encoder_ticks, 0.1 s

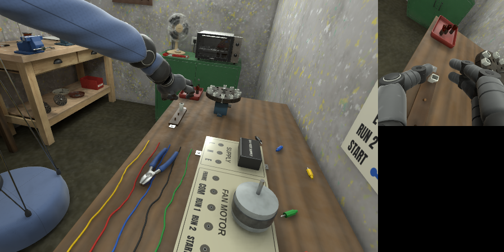R joints 58 61 -84 86 -18 12 121, 901 -373 86, 55 59 -59, 83 -34 43, 31, tips 0 -28 176, 15 26 178, -15 27 178. Torso joints 862. Base. Camera 597 -1157 407, 36 79 -49, 93 -37 8
2703,2739,1091,3022,1845,2183,3422,31,0,-28,176,15,26,178,-15,27,178,862,0,0,2048

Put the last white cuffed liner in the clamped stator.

2695,2735,1092,3013,1852,2185,3417,32,0,-28,176,15,26,177,-15,27,178,862,0,0,2048
